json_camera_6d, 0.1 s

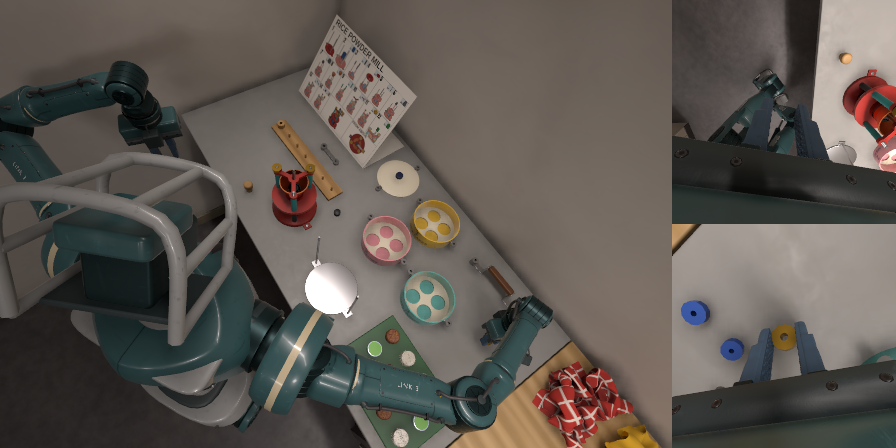R 428 323 975, -13 58 81, -98 6 -19, 25. L -398 -166 826, -9 42 90, 95 -24 21, 25. Base. Camera 1020, 9 -43 -90
{"right": {"position": [0.428, 0.323, 0.975], "rotation": [0.156, 0.814, -0.560, -0.980, 0.056, -0.192], "gripper": 0.025}, "left": {"position": [-0.398, -0.166, 0.826], "rotation": [-0.306, -0.873, 0.380, 0.948, -0.242, 0.208], "gripper": 0.025}, "base": [0.000, 0.000, 0.000]}

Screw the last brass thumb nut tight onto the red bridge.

{"right": {"position": [0.428, 0.322, 0.973], "rotation": [0.130, 0.603, -0.787, -0.988, 0.017, -0.151], "gripper": 0.000}, "left": {"position": [-0.398, -0.166, 0.826], "rotation": [-0.307, -0.873, 0.379, 0.948, -0.243, 0.208], "gripper": 0.025}, "base": [0.000, 0.000, 0.000]}
